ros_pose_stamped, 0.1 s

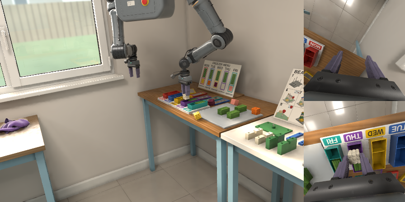R 218 -114 904, 0 0 -100, 50 87 0, 34. L 285 360 994, 0 0 -100, 18 98 0, 66. Base. Camera -1297 -863 1400, 79 54 -30, 54 -84 -9
right_pose: {position: {x: 0.2176, y: -0.1138, z: 0.9040}, orientation: {x: 0.259, y: 0.966, z: -0.002, w: 0.001}}
right_gripper: {position: 0.0342}
left_pose: {position: {x: 0.2846, y: 0.3604, z: 0.9937}, orientation: {x: 0.089, y: 0.996, z: 0.001, w: 0.000}}
left_gripper: {position: 0.0664}
base: {forward: 0.0000, left: 0.0000, turn_left: 0.000}

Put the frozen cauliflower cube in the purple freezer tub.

right_pose: {position: {x: 0.2158, y: -0.1079, z: 0.9009}, orientation: {x: 0.258, y: 0.966, z: 0.000, w: 0.000}}
right_gripper: {position: 0.0295}
left_pose: {position: {x: 0.2849, y: 0.3598, z: 0.9935}, orientation: {x: 0.089, y: 0.996, z: 0.001, w: 0.001}}
base: {forward: 0.0003, left: 0.0000, turn_left: 0.000}
